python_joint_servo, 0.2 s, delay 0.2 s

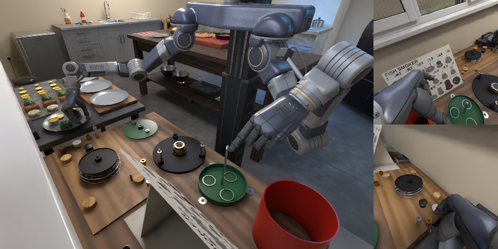R joints 44 60 -39 42 75 -85 -42, 587 -343 102, -21 35 -91, 87 50 0, 18, tips 15 24 124, 15 70 125, 7 44 74, -10 40 66, -21 39 60. L joints 74 50 -26 109 78 -115 7, 371 351 282, -5 -37 -93, -99 13 0, 72, tips 15 12 123, 15 -106 124, 6 -44 75, -10 -40 66, -21 -39 60. Torso joints 590. Base. Camera 741 526 582, -56 -61 -56, -74 67 0
right.servo_j([0.772, 1.048, -0.675, 0.727, 1.311, -1.486, -0.727])
right.gripper.move(0.018)
right.move_thumb(0.015, 0.024, 0.124)
right.move_index(0.015, 0.070, 0.125)
right.move_middle(0.007, 0.044, 0.074)
right.move_ring(-0.010, 0.040, 0.066)
right.move_little(-0.021, 0.039, 0.060)
left.servo_j([1.298, 0.873, -0.462, 1.906, 1.364, -2.011, 0.124])
left.gripper.move(0.072)
left.move_thumb(0.015, 0.012, 0.123)
left.move_index(0.015, -0.106, 0.124)
left.move_middle(0.006, -0.044, 0.075)
left.move_ring(-0.010, -0.040, 0.066)
left.move_little(-0.021, -0.039, 0.060)
torso.move(0.590)
base.move(0.000, 0.000, 0.000)

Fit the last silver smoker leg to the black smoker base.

right.servo_j([0.800, 0.967, -0.707, 0.832, 1.296, -1.458, -0.691])
right.gripper.move(0.017)
right.move_thumb(0.015, 0.026, 0.124)
right.move_index(0.015, 0.069, 0.125)
right.move_middle(0.007, 0.044, 0.075)
left.servo_j([1.297, 0.877, -0.460, 1.906, 1.367, -2.013, 0.127])
left.move_middle(0.006, -0.043, 0.075)
left.move_little(-0.022, -0.039, 0.060)
torso.move(0.589)
